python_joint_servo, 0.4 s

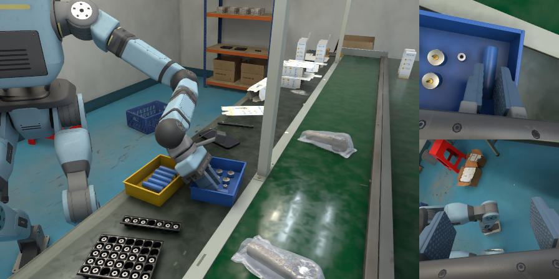R joints 43 22 -26 106 -82 90 -15, 537 -92 1036, -21 86 -47, 92 1 -39, 94. L joints 37 52 -41 86 -159 81 80, 667 570 786, 37 53 -77, 82 -57 0, 17. Torso joints 219. Camera 1285 362 1252, -85 27 -45, 30 95 2
right.servo_j([0.757, 0.389, -0.461, 1.852, -1.423, 1.563, -0.263])
right.gripper.move(0.094)
left.servo_j([0.644, 0.902, -0.723, 1.507, -2.777, 1.422, 1.388])
left.gripper.move(0.017)
torso.move(0.219)

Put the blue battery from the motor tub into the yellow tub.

left.servo_j([0.699, 0.950, -0.763, 1.640, -2.776, 1.515, 1.413])
left.gripper.move(0.011)
